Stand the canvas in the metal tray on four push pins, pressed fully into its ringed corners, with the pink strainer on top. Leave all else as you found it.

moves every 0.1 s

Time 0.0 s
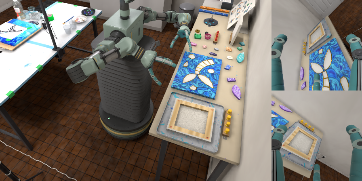C547 R541685455586541470472491405142t500418647i571541647m429541647e429677443 L582717558487532406409533524142t500582647i571459647m429459647e577728676

R499499501 L499499501
hold
L498498499501500502500
L497497497502500506500e506494496
L495495494503501510500e510488493
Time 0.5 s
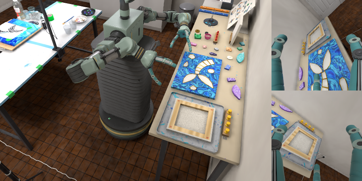C547 R541685455586541470471491405142t500418647i571541647m429541647e429677443 L582717557486532406407529524142t500582647i571459647m429459647e577727675

L494494492504501514500e512482493
L493493490506500518500e514478492
L493492490508499521500e515475491
L493492490510498522500e516470489
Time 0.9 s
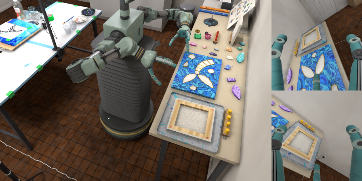C547 R541685455586541470471491405142t500418647i571541647m429541647e429677443 L579715554478535409404507526142t500582647i571459647m429459647e582720673

L494492492511497522500e514469492
L496492493511495522500e512468493
L498493495511494521500e510468493
L500493497510494518500e507471496
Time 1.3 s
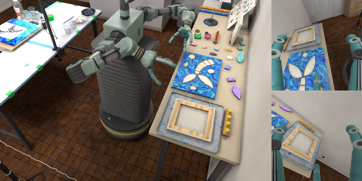C547 R541685455586541470471491405142t500418647i571541647m429541647e429677443 L578713551474540412404481520142t500582647i571459647m429459647e586709670

L501494498509495515500e506475495
L501495499507496511500e504482498
L500497500504497507500e502487499
L500498501502498504500
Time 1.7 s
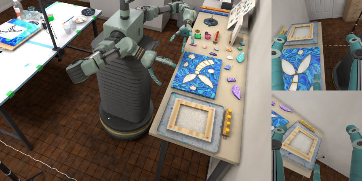C547 R541685455586541470472491405142t500418647i571541647m429541647e429677443 L579712551472544415407465513142t500582647i571459647m429459647e588702669

hold
L499499501
hold
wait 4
L498498502
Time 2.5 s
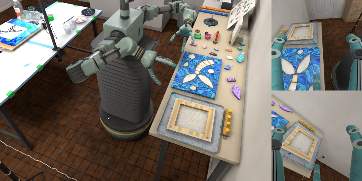C547 R541685455586541470472491405142t500418647i571541647m429541647e429677443 L579712551472544415407464512142t500582647i571459647m429459647e588701669

hold
hold
L499498501
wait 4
R498500501502500501500
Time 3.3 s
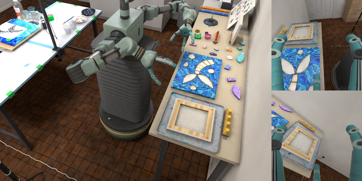C547 R541685455586541470472491405142t500418647i571541647m429541647e429677443 L578712551472544415407464512142t500582647i571459647m429459647e588701669

R499503501505501502500
R499506502508501503500
R499509504512501504500
R499511505515502506500
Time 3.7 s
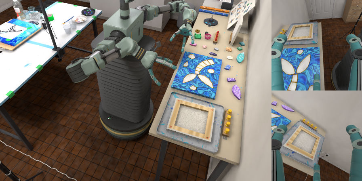C547 R541688456585546473471498404142t500418647i571541647m429541647e429676443 L578712551472544415407464512142t500582647i571459647m429459647e588701669

R499512506518503507500
R499512507521504508500e503482504
R499512510525505508500e504481505
R500511512527505508500e505480505
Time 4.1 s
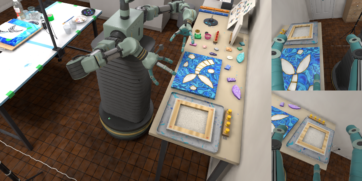C547 R541692458580557481467515407142t500418647i571541647m429541647e430671444 L578712551472544415407464512142t500582647i571459647m429459647e588701669

R500510514529506509500e507480504
R501509517530505509500e509482503
R503507520531504508500e510485502
R505505522531502507500e511486502
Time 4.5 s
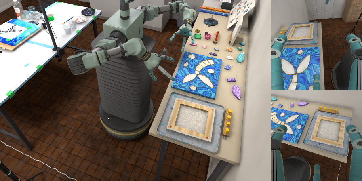C547 R541697464571570501457544421142t500418647i571541647m429541647e432665445 L578712551472544415407464512142t500582647i571459647m429459647e588701669

R507502522530501506500e512489500
R509499523530500505500e513491499
R510495523530499503500e513494498
R512492521530500501500e512495498
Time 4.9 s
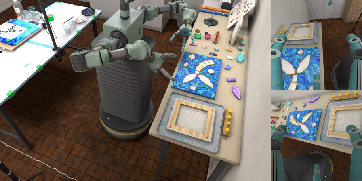C547 R544697472566570526453566442142t500418647i571541647m429541647e436662445 L578712551472544415407464512142t500582647i571459647m429459647e588701669

R514488518530501499500e512498497
R516485513529503498500e512498497
R518483508528505497500e512500496
R519482502527506497500e512499497
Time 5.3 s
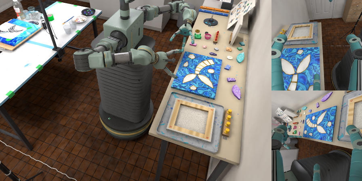C547 R550693478568557546452582469142t500418647i571541647m429541647e439660445 L578712551472544415407464512142t500582647i571459647m429459647e588701669

R520482498526508497500e513500497
R521483493524509497500e512500497
R521484489522510497500e512500497
R520486486520510498500e511502496
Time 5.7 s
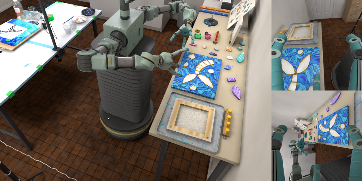C547 R558687476575540553453589499142t500418647i571541647m429541647e443660444 L578712551472544415407464512142t500582647i571459647m429459647e588701669

R518488485518510498500e510501497
R516489484516510498500e509501497
R514491484514510499500e508500498
R512493485512509499500e508500498
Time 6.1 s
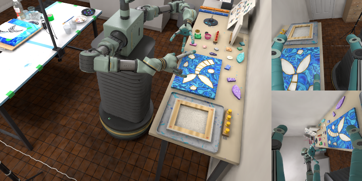C547 R564683470581528551456587522142t500418647i571541647m429541647e446660443 L578712551472544415407464512142t500582647i571459647m429459647e588701669

R510495487510507499500e507501498
R508496489507506499500e507500499
R506497492505505500500
R503498495503503500500
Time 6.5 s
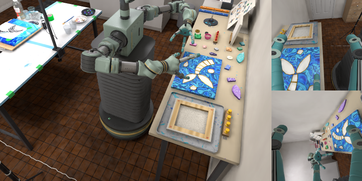C547 R568682466585523547459584534142t500418647i571541647m429541647e447660443 L578712551472544415407464512142t500582647i571459647m429459647e588701669

hold
hold
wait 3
R498498502
R498497503
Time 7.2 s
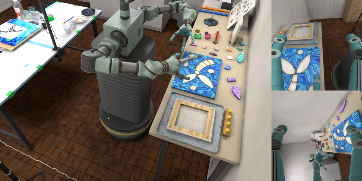C547 R568682465586522546459584536142t500418647i571541647m429541647e447661443 L578712551472544415407464512142t500582647i571459647m429459647e588701669

hold
hold
hold
hold
B503495504
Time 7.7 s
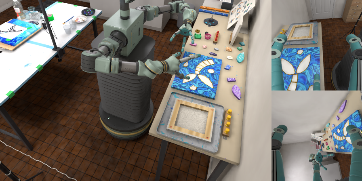C547 R568682465586522546459584536142t500418647i571541647m429541647e447660443 L578712551472544415407464512142t500582647i571459647m429459647e588701669

B508485513
B514472525
B520461534
B526453541
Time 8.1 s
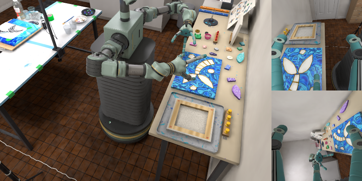C547 R576681461583522552457584533142t500418647i571541647m429541647e457660429 L581712547478544413407464506142t500582647i571459647m429459647e582701664

B529448545
B529446547
B528448546
B526454542
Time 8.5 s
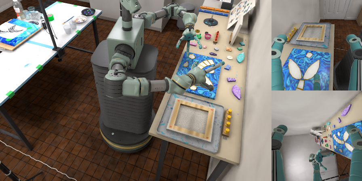C547 R594682448575522563453584527142t500418647i571541647m429541647e481660402 L587712534490544411407464493142t500582647i571459647m429459647e572701652

B521462535
B515472525
B508483514
hold
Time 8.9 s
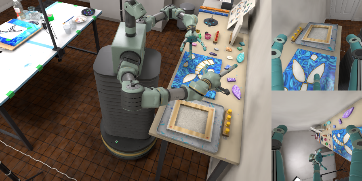C547 R606682443569522569451584523142t500418647i571541647m429541647e495660389 L592712528497544410408464485142t500582647i571459647m429459647e566701646

hold
hold
hold
R501501496
